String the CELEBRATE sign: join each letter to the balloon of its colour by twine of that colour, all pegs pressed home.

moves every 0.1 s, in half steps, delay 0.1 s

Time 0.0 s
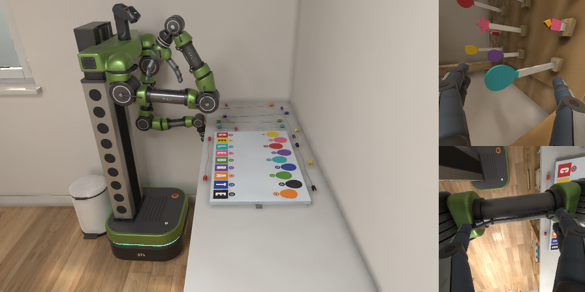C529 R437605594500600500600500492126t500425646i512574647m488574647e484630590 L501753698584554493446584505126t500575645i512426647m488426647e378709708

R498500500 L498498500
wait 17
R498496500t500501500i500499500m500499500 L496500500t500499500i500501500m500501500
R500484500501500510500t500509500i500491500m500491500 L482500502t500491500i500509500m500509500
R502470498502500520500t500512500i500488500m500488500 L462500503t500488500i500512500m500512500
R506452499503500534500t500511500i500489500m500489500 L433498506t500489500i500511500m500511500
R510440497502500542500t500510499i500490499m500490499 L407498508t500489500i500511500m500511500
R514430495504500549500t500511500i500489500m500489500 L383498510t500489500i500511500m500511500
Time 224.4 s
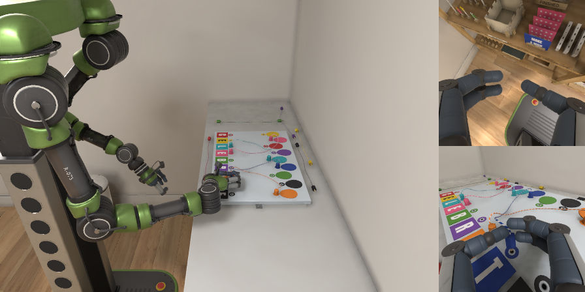C529 R511675506565521573575496434002t500488629i512502630m488511630e408651422 L436709536547578541537525411025t500522629i512480630m488479630e330617541

R498504498
R498508498
R498512498502500500500
R498512498
R498512498
R498512498
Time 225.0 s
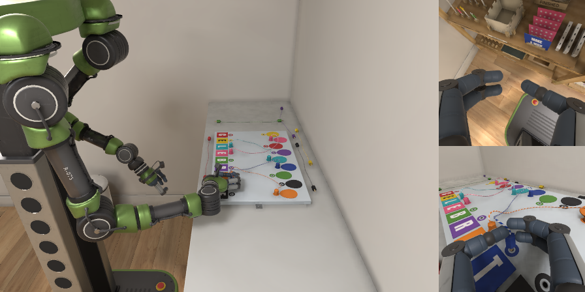C529 R510676506565521573575496434002t500488629i512502630m488511630e408651422 L436709536547578541537525411025t500522629i512480630m488479630e330617541

R496512498t500501499
R496512498t500502499i500499500m500498500
R496512498
Rt500503499
Ri500498500m500497499
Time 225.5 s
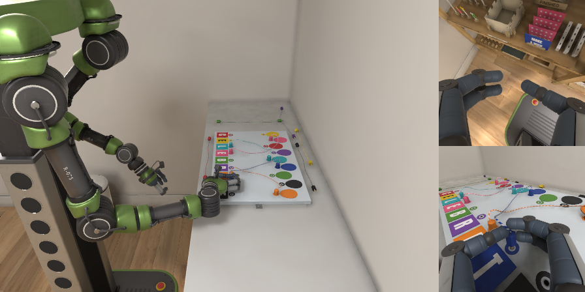C529 R510677506565520573575497434002t500488629i512501630m488511630e408651422 L436709536547578541537524411025t500522629i512480630m488479630e330617541

Ri500498499
Rt500503498
Rt500504498
hold
hold
R498510496
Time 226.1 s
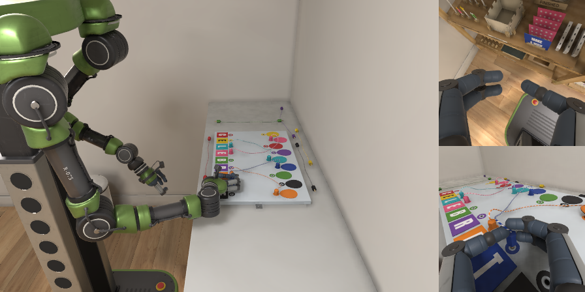C529 R510678506565520573575497434000t500488628i512500629m488512631e408651422 L436709536547578541537524411025t500522629i512480630m488479630e330617541

R497510494
R495510492
R495510492
R495510492
hold
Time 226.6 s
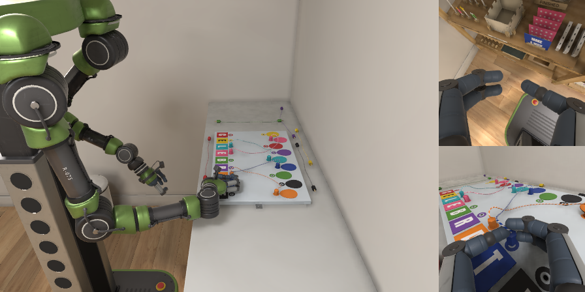C529 R509678505565520573575497434000t500489628i512500629m488512631e407651422 L436709535547578541537524411025t500522629i512480630m488479630e330617541

hold
hold
hold
R498504498t500501499i500501500m500497498
R498500498500500500500t500497500i500509501m500502499
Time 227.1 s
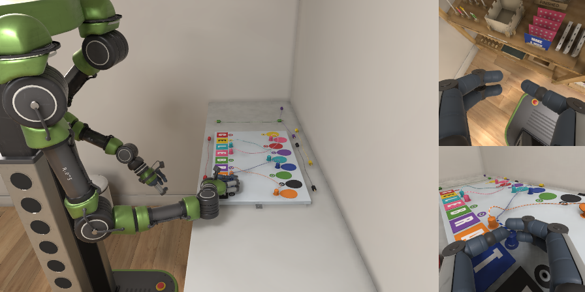C529 R509678504565520573575497434000t500489628i512500629m488512631e407651421 L436709536547578541537524411025t500522629i512480630m488479630e330617541

R498496498t500491501i500517501m500507499
R498492498t500490502i500519501m500508500
R496486500494500503500t500491501m500507500
R494480503485500509500t500496500
R493478505479500514500t500499500
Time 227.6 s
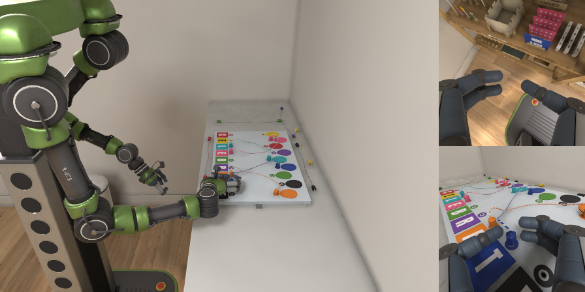C529 R509677504565522573575496434024t500478629i512519630m488520631e407651421 L436709535547578541537525411025t500522629i512480630m488479630e330617541

R493478507477498516500
R491482511477498516500
R487486515477498516500
R482490519475500516500
R482494519477500516500
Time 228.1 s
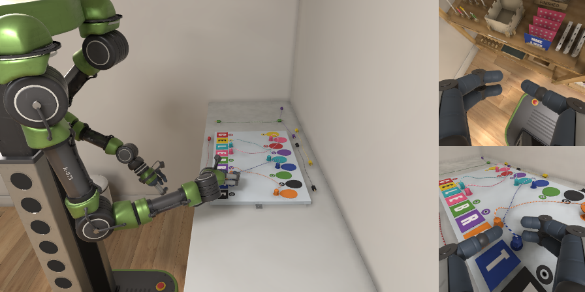C529 R507674507560541568577494436025t500478629i512521630m488521630e408651422 L436709536547578541537525411025t500522629i512480630m488479630e330617541

R487504515483500513500
R493514509
R498526504
R502534498
R506530499
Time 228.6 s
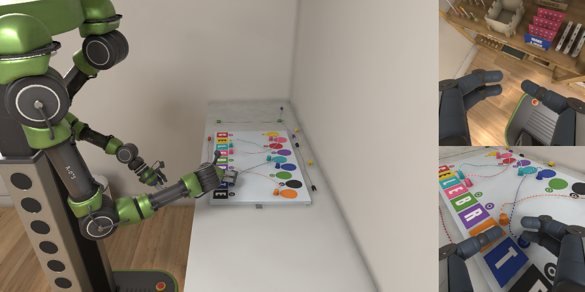C529 R505676509558549565577493436025t500478629i512521630m488520629e409651423 L436709536547578541537525411025t500522629i512480630m488479630e330617541

R506530499m500501502
R506528497m500502504
R503526492m500503505
R497524490m500504506
R493518493
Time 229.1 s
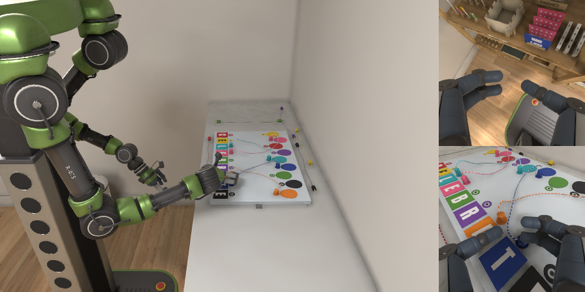C529 R506677508558549565577492437024t500478629i512521630m488518628e410651424 L436709536547578541537524411025t500522629i512480630m488479630e330617541

R490518497m500505506
R492518501m500506505
R496520502m500506505
R502520500
hold
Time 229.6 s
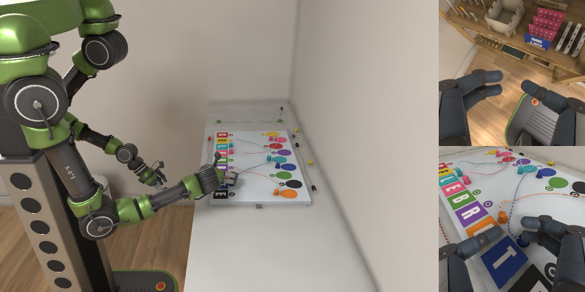C529 R505677508558549565577492437025t500478629i512521630m488520630e409651423 L435709535547578541537524411025t500522629i512480630m488479630e330617541

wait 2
Rm500506505
Rm500506506
Rm500507506
R500518498 L504498500t500504500i500496500m500496500
R500508498500500502500 L508486501506508501500
R498496498500500500500 L514472501512516501500t500504500i500496500e492496475
R493490491m500508506 L520452502520526502500e488492457
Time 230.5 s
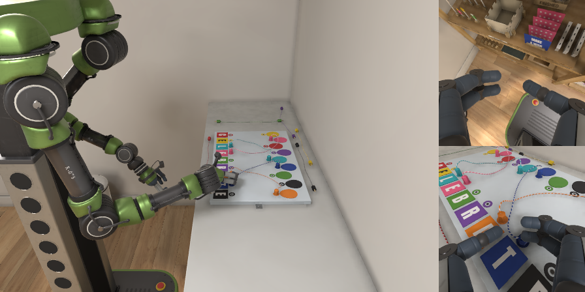C529 R505677508558550564577492436025t500478629i512521630m488520631e409651423 L436708536548577541535527410032t500525629i512476631m488476630e330617541

R487484485 L526438504526532504500e487492445
R478470474 L528430504530538505500e492494455
R475456466502500498500m500504501 L530428505534540505500e496498472
R481432464505504492500m500498497 L534430505534540505500
R491414463507506485500m500495495 L536432507534540503500
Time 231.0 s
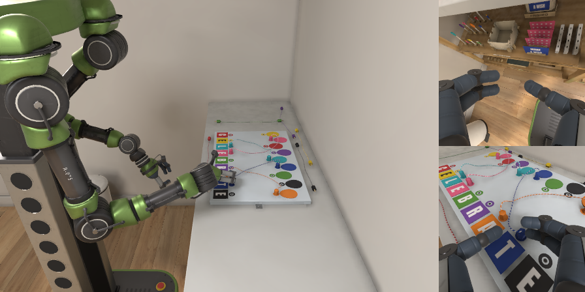C529 R502671504559549564576491436028t500478629i512521630m488526635e405651421 L442695536557570543512545411034t500526629i512475631m488475630e328616533

R509396461510510477500m500494496 L539436507534538503500
R524388454510514473500 L541440508536538503500
R537382447513516471500 L547444508536538503500
R545384442511518471500 L549448508536538503500
R552386438511518471500 L553452509536538503500
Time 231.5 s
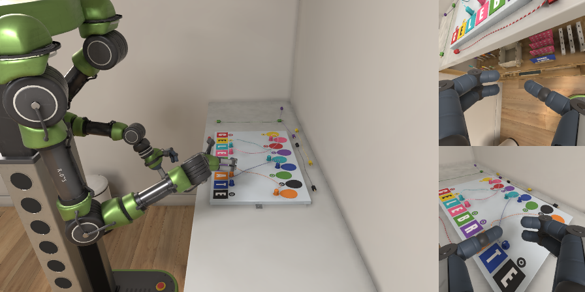C529 R507649495571533561569484429025t500478629i512521630m488521631e401652419 L451683538567561542489564424034t500526629i512475631m488475630e331619533

R554390438511518471500 L556454507536538505500
R553398442511516471500 L560458507536536505500
R549408448508514475500 L562460507538536505500
R540424457506512478500 L566464508538536505500
R529440466505510484500 L568466508538536507500
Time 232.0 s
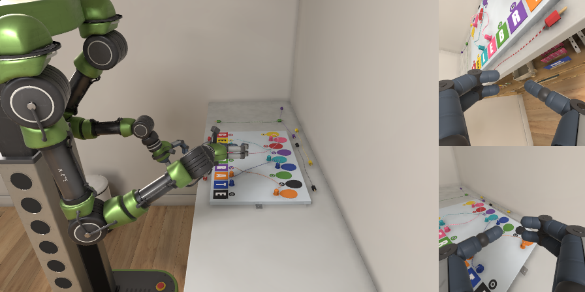C529 R517629484582516555557477421025t500478629i512521630m488521631e405651420 L462674539575554539470580448034t500526629i512475631m488475630e340628532

R518464477503508488500 L572470508536536507500
L574470508535536509500
R503492494 L576474509535538509500
L578476509535538511500
L578478509533538511500
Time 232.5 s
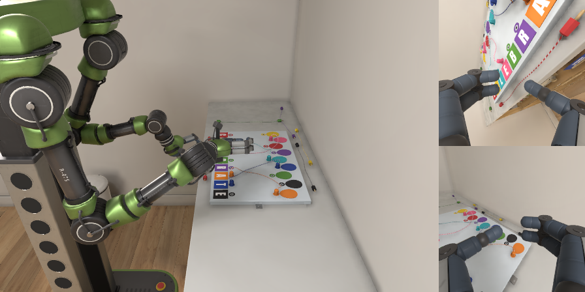C529 R520625481584511552554475419025t500478629i512521630m488521631e406651420 L477669541581550531455587478034t500526629i512475631m488475630e354639530

L579478511533538511500
L581480513531538513500
L581482515531538513500
L583484513531540515500
L583486515531540515500
